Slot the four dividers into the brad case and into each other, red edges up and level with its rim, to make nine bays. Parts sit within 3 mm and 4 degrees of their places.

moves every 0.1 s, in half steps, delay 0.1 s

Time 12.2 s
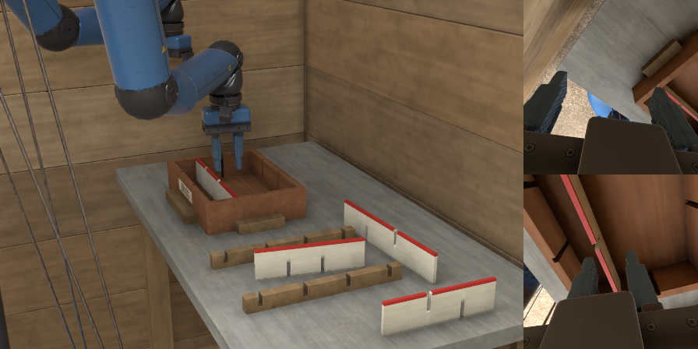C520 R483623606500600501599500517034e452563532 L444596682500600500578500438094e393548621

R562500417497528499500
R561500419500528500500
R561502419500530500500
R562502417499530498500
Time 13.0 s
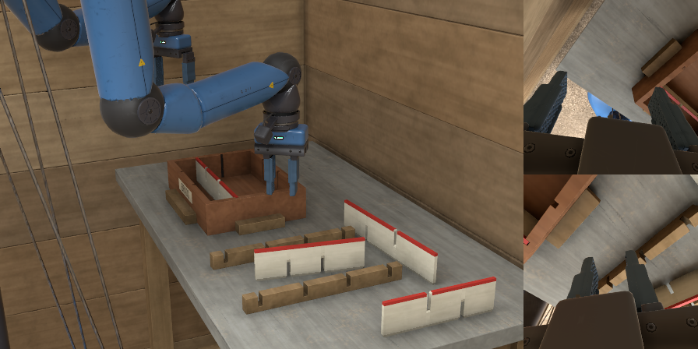C520 R510623569500600501596500472034e448565518 L444596682500600500578500438094e393548621

R563500418498530501500
R563500418498528501500
R564500420499528498500
R563500418499530498500
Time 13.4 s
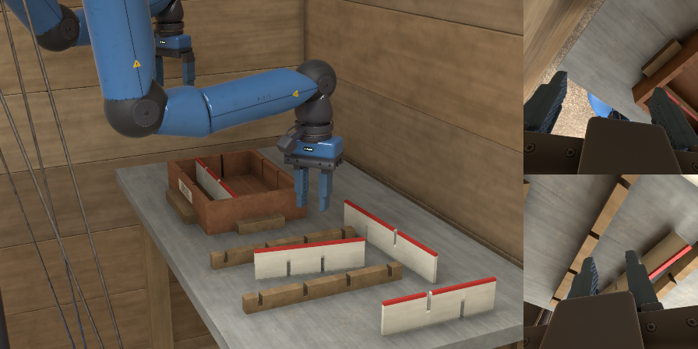C520 R524623551499600501587501452034e451564518 L444596682500600500578500438094e393548621

R564500417499530498500
R564500417499528498500
R563500418497528499500
R564500420497530499500
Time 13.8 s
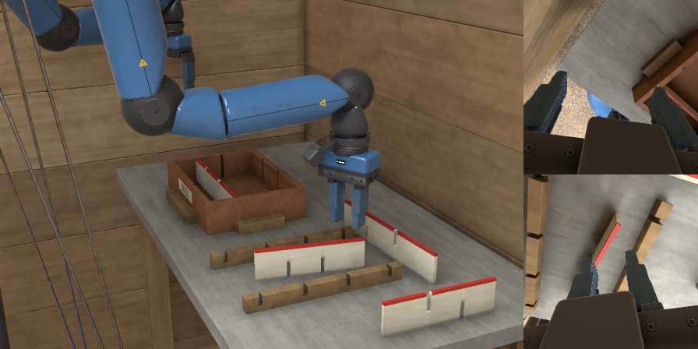C520 R538623532500600501574501433034e459563518 L444596682500600500578500438094e393548621

R565500419499530498500
R564500417499528498500
R563498418500528500500
R561498419500528500500
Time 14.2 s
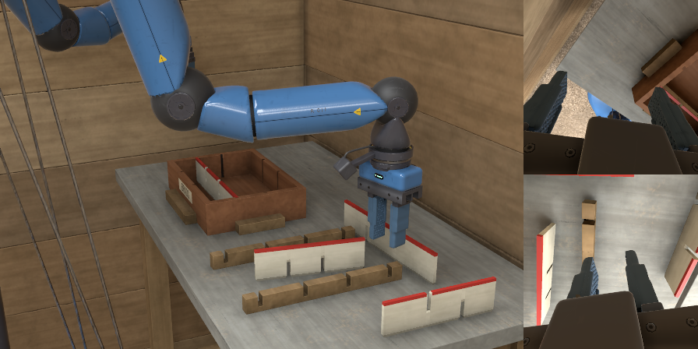C520 R552623514500600501557501418034e472560514 L444596682500600500578500438094e393548621

R559500423499528498500
R551500433499524498500
R542498445499520498500
R527498465498512501500
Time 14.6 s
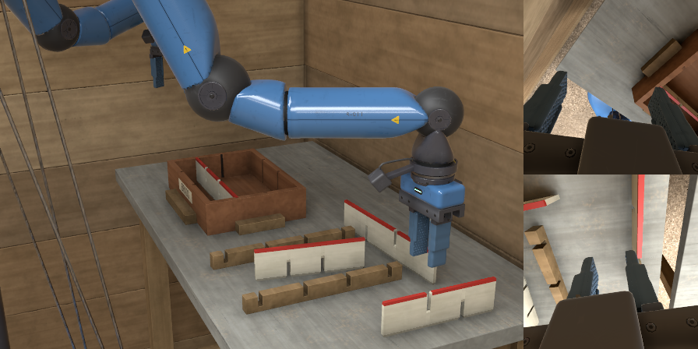C520 R563624498500600501541500409034e484555509 L444596682500600500578500438094e393548621

R514498481498506501500
R507498488499504498500
R508498490499504498500
R509498489500504500500
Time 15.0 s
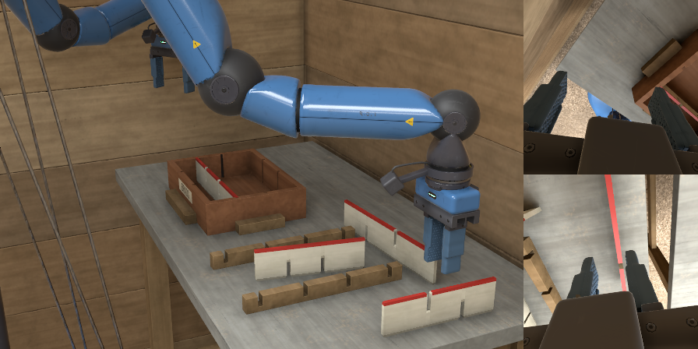C520 R566623495500600500537500407034e488554508 L444596682500600500578500438094e393548621

R509500489500504500500
R505500494
hold
hold
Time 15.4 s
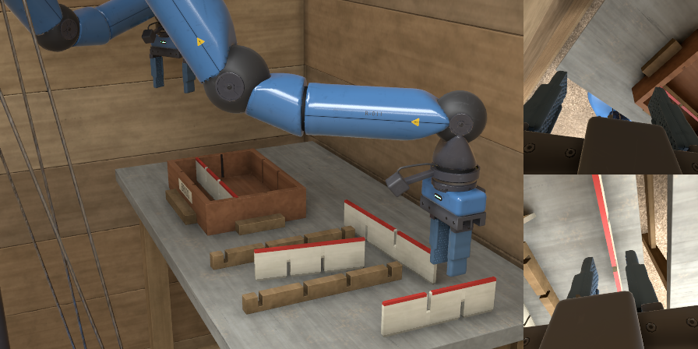C520 R567623493500600500535500406034e489553507 L444596682500600500578500438094e393548621

hold
R498524501
R500550500
R502562499
R502564499
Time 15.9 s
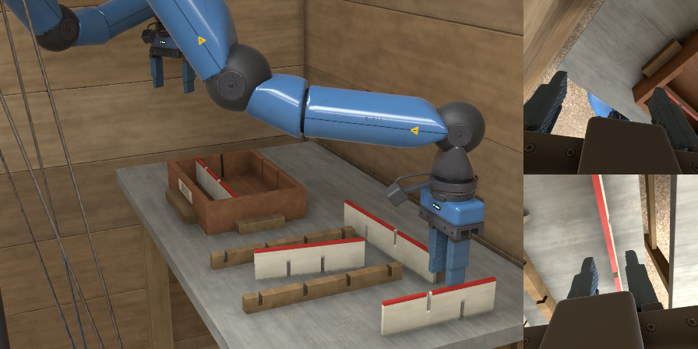C520 R567633493500600500535500406034e492551507 L444596682500600500578500438094e393548621

R499556498
R497542499
R500522500
R500508500500500500466
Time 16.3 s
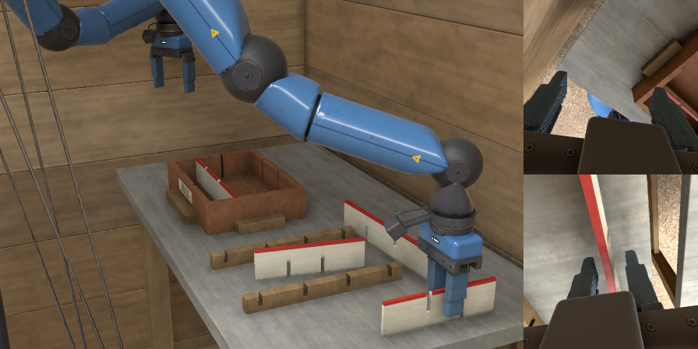C520 R567642493500600500535500406034e497548506 L444596682500600500578500438094e393548621

R500504500
hold
hold
R500500500
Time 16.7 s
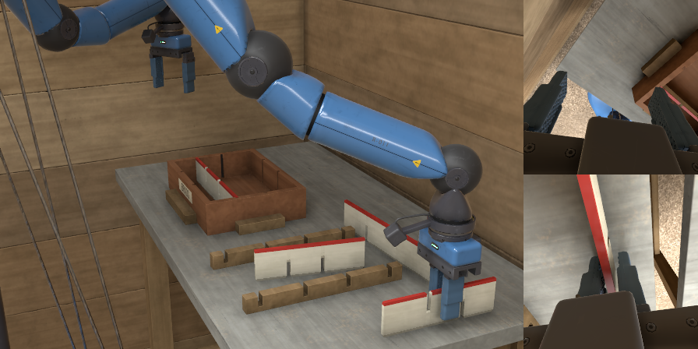C520 R567643493500600500535500406010e497547506 L444596682500600500578500438094e393548621

hold
hold
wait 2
R500478500
R500454500
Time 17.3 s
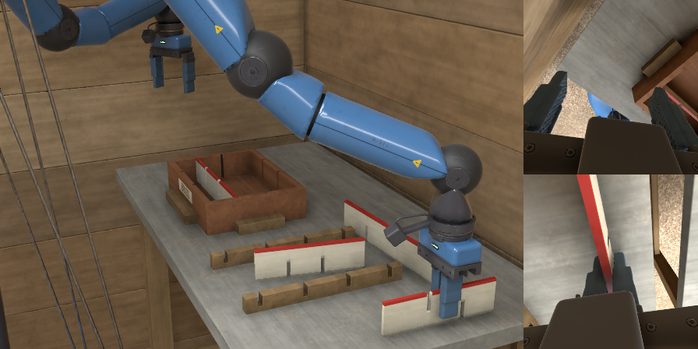C520 R567640493500600500535500406010e496548506 L444596682500600500578500438094e393548621

R500428500
R497412502
R485414520500492500500
R471428542500482500500
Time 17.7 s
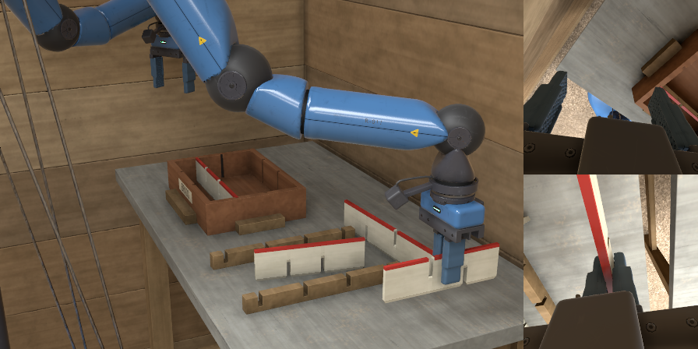C520 R566624495501600500538500407010e487554508 L444596682500600500578500438094e393548621

R458460563501472502500
R450488576501464502500
R446500583500462500500
R446502583500462500500
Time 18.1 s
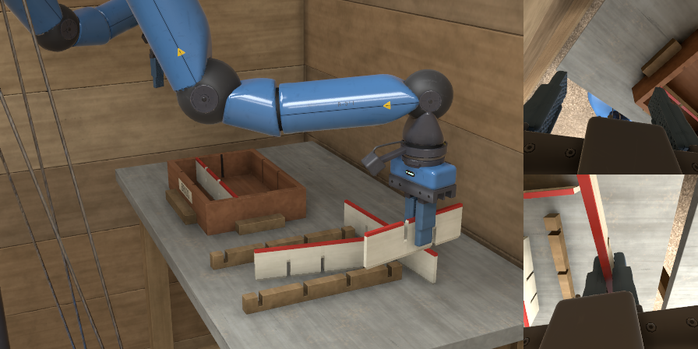C520 R556619511501600500559499420010e475559514 L444596682500600500578500438094e393548621

R445504582501462502500
R443502580501464502500
R446502581501464502500
R446502581501462502500
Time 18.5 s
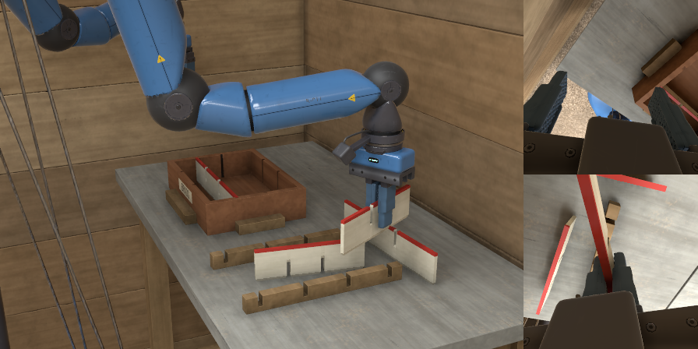C520 R543619529500600500580500440010e464562518 L444596682500600500578500438094e393548621

R446502581500462500500
R446502581502464499500
R446502581503464501500
R446502581501464502500
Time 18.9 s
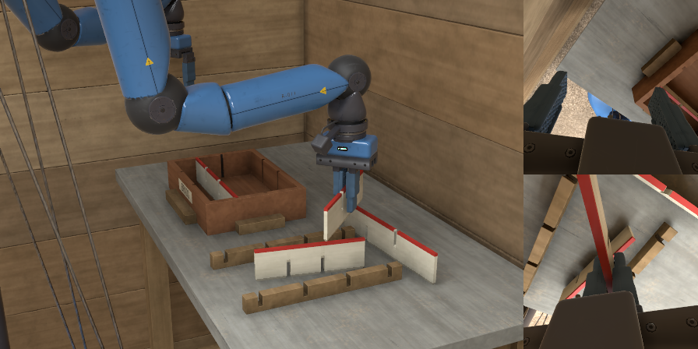C520 R530620550500600500595500469010e456564519 L444596682500600500578500438094e393548621

R446500581500464500500
R446500581500462500500
R447502582501462502500
R447502582501464502500
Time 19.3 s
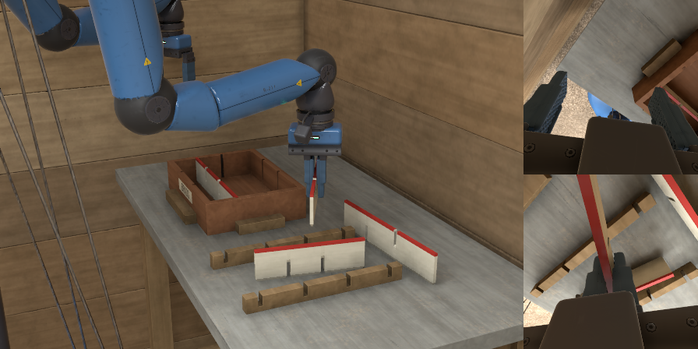C520 R519620566500600499600500494010e453564521 L444596682500600500578500438094e393548621

R447500582503464501500
R446500581503464501500
R446502581501462502500
R446502581500462500500
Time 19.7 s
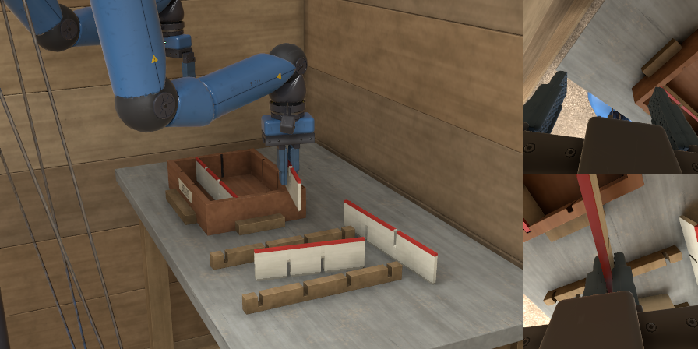C520 R507621584500600500597500523010e454564525 L444596682500600500578500438094e393548621

R447500582500464500500
R447500582501464502500
R447500582501464502500
R446502581501462502500
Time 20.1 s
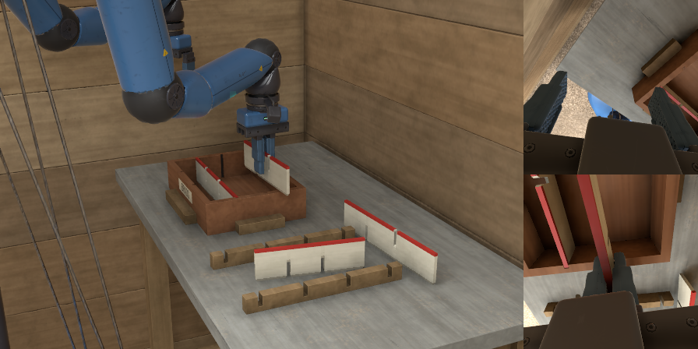C520 R495621603500600500587500549010e455562534 L444596682500600500578500438094e393548621

R446500581500462500500
R446500581502464499500
R446500581503464501500
R447500578501464502500
